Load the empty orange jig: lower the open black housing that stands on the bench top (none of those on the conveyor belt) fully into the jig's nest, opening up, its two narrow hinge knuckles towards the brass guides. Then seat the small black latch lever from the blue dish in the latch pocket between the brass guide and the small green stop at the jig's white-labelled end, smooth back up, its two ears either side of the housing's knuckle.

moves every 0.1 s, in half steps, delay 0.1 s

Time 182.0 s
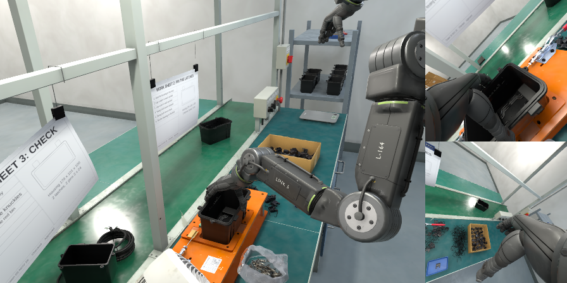C525 R592542517500600500465500594080t513490603i518589604m503590605r489590602l476588586e676481496 L506644450497600502584504446081t510513601i518401597m504405602r490405600l477410585e571603375

Lt502491503
hold
hold
Lt503489503i499505503m500506502r500506502l500501500
hold
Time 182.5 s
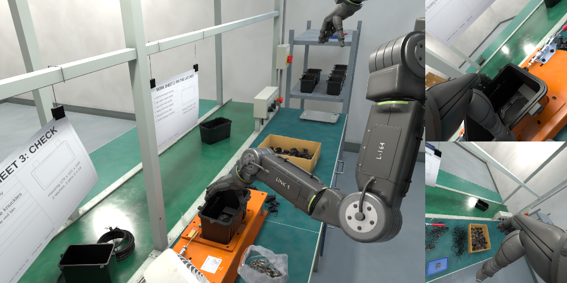C525 R592542516500600500465500594080t513490603i518589604m503590605r489590602l476588586e676481496 L506644450497600503584504445081t511514601i518401598m504405602r489406600l477410585e571603375

L507500498
L507502498500498497500i500505502l500499499
L507504498
L507506498
L507508498
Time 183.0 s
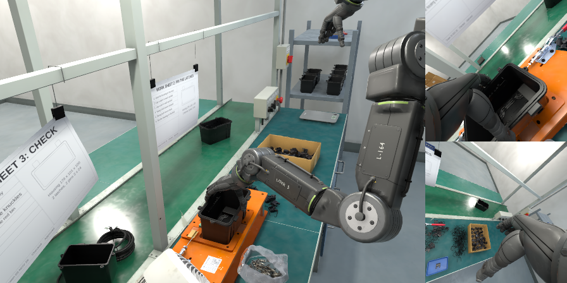C525 R592542516500600500465500594080t513490603i518589604m503590605r489590602l476588586e676481496 L506644450498600503584504445081t511513601i517400598m503405603r489405600l477411584e571603375

L506512500497498497500
L503496500500500500500
Lt504491502i500506503m500506501r501508503
hold
